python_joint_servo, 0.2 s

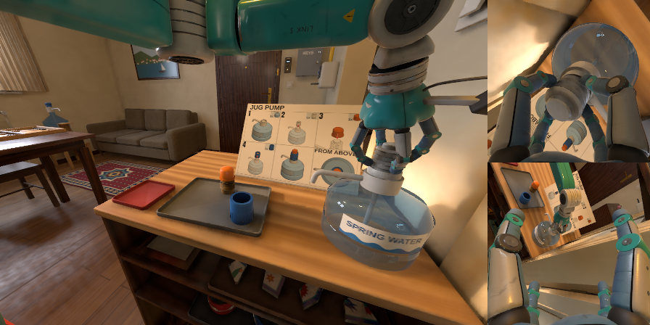R joints 20 108 52 139 -53 60 -61, 252 -195 523, 63 60 -50, 73 -68 10, 126, tips 0 -73 123, 72 0 123, 0 72 123, -72 0 123. L joints 88 30 -74 90 -108 71 -84, 530 -1 189, 35 -21 -91, -91 -30 -28, 45, tips 0 29 123, 29 0 123, 0 -29 123, -29 0 123. Torso joints 400. Head 35 22. Camera 153 54 290, 76 54 -37, 58 -82 0
right.servo_j([0.352, 1.876, 0.913, 2.419, -0.928, 1.053, -1.063])
right.gripper.move(0.126)
right.move_thumb(0.000, -0.073, 0.123)
right.move_index(0.072, 0.000, 0.123)
right.move_middle(0.000, 0.072, 0.123)
right.move_ring(-0.072, 0.000, 0.123)
left.servo_j([1.539, 0.526, -1.295, 1.565, -1.890, 1.247, -1.471])
left.gripper.move(0.045)
left.move_thumb(0.000, 0.029, 0.123)
left.move_index(0.029, 0.000, 0.123)
left.move_middle(0.000, -0.029, 0.123)
left.move_ring(-0.029, 0.000, 0.123)
torso.move(0.400)
head.move(0.616, 0.381)

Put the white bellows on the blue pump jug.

left.servo_j([1.541, 0.525, -1.294, 1.562, -1.886, 1.249, -1.475])
left.gripper.move(0.048)
left.move_thumb(0.000, 0.031, 0.123)
left.move_index(0.031, 0.000, 0.123)
left.move_middle(0.000, -0.031, 0.123)
left.move_ring(-0.031, 0.000, 0.123)
